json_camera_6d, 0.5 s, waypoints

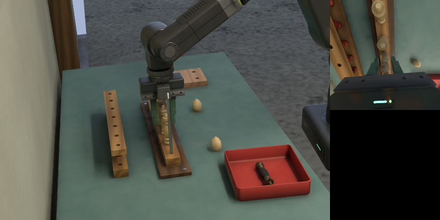R -2 25 1427, 7 89 45, 99 -13 11, 35. Base. Camera 736, -6 -89 -44
{"arm": {"position": [-0.002, 0.025, 1.427], "rotation": [-0.155, -0.432, 0.888, 0.986, -0.130, 0.109], "gripper": 0.035}, "base": [0.000, 0.000, 0.000]}

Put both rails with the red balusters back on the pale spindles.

{"arm": {"position": [-0.004, -0.004, 1.414], "rotation": [-0.154, -0.431, 0.889, 0.986, -0.128, 0.109], "gripper": 0.035}, "base": [0.000, 0.000, 0.000]}
